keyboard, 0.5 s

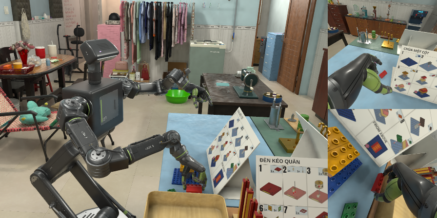R 144 688 1002, -1 95 -31, 100 0 -4, 39, tips 14 9 124, 15 81 125, 7 44 68, -10 40 61, -21 40 55. L 230 490 1481, 30 76 -57, -89 1 -46, 53, tips 15 0 125, 15 -94 125, 6 -43 74, -10 -40 66, -21 -39 59. Base. Camera 739, 1 33 94, 100 -3 0

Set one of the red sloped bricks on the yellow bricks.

R> r14 x14 middle 0 1 -4 ring 0 1 -3 little 0 1 -3 L> x1
